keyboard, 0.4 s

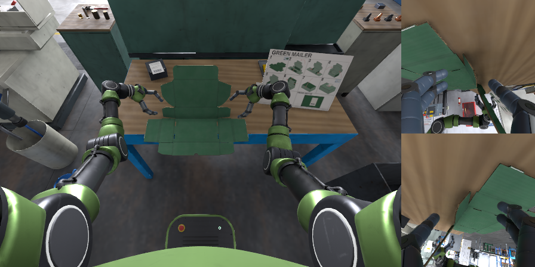R 197 694 600, -60 80 -5, 38 22 -90, 98, tips 0 -58 146, 12 57 147, -12 57 147. L -238 696 608, 69 71 -12, 33 -16 93, 68, tips 0 43 145, 12 -42 146, -12 -42 146. Base. Head 0 58. Camera 1597, 0 85 53, 100 0 0

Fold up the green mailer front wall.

R> d4 r6 s49 i19 q7 l25 z2 L> a10 r6 s17 i15 e2 j9
